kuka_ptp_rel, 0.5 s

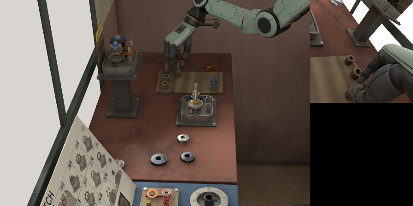R joints 23 34 57 43 -87 -84, 688 -100 64, 5 10 -99, 49 86 11, 7, tips 20 38 149, 21 76 150, 8 52 89, -14 49 80. Torso joints 757. Base. Camera -75 1550 1079, 39 -74 -55, -90 -44 -5

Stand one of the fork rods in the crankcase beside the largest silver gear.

GRIP(0.2)
SET_thumb({thumb_x 0.2, thumb_y 6.4, thumb_z 0.1})
SET_index({index_x 1.1, index_y -8.5, index_z 0.2})
